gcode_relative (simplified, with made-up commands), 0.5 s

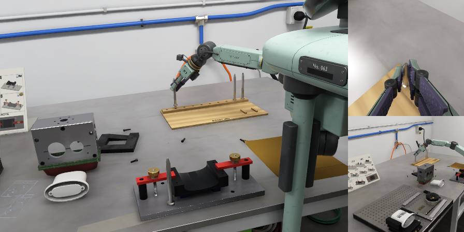R 931 218 130, 50 50 -71, 70 -71 0, 11. Base. Camera -461 563 516, 91 -22 -35, -25 -97 -6

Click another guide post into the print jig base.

G91 G1 X-112.2 Y39.9 Z16.2 A0.3 B0.1 C24.7 S0.0
